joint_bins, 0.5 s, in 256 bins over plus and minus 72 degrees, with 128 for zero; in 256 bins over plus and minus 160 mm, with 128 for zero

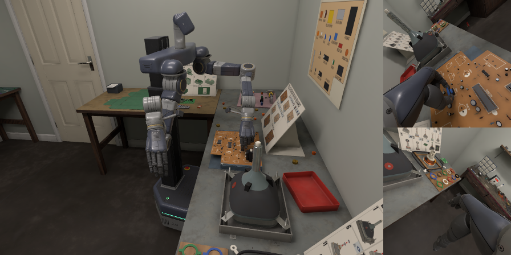R joints 96 37 -18 112 23 -109 -3, 201 -601 915, 0 0 -100, 50 -86 0, 96, tips 15 -12 123, 21 106 124, 4 106 125, -13 107 122, -28 104 102. L joints -5 83 -105 69 95 -36 -9, 439 -200 792, 0 -1 -100, -16 99 -1, 7, tips 16 -32 124, 15 -63 125, 7 -45 63, -10 -43 56, -22 -42 50. Torso joints 494. Base. Camera 600 -1223 1443, -35 82 -46, 93 37 -6

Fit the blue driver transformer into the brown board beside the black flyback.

128 128 128 128 128 128 128 255 128 128 128 128 128 128 128 128 128 128 128 128 128 128 128 127 126 128 126 127 129 127 0 131 109 117 133 147 115 128 128 129 128 128 128 128 129 129 128 128 128 128
